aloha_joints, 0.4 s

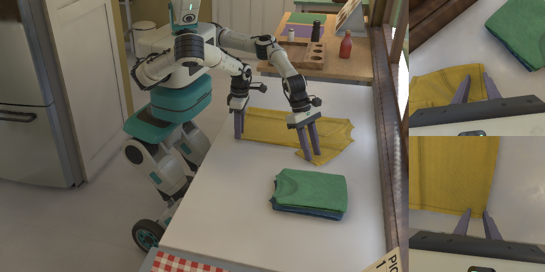R joints 126 21 -126 121 112 -57 72, 348 -85 777, 0 0 -100, 19 -98 0, 36. L joints 94 -11 -102 43 -91 64 -145, 642 -106 779, 38 -15 -91, -38 -93 0, 37. Torso joints 203. Base. Camera 888 -1305 1601, -42 74 -53, 88 48 -3
[1.634, -0.200, -1.784, 0.743, -1.597, 1.112, -2.536, 0.29, 2.195, 0.370, -2.190, 2.109, 1.952, -1.003, 1.250, 0.28, 0.203, 0.000, 0.000, 0.000]

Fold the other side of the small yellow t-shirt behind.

[1.628, -0.203, -1.787, 0.736, -1.599, 1.107, -2.538, 0.27, 2.190, 0.369, -2.194, 2.108, 1.947, -0.998, 1.252, 0.28, 0.203, 0.000, 0.000, 0.000]
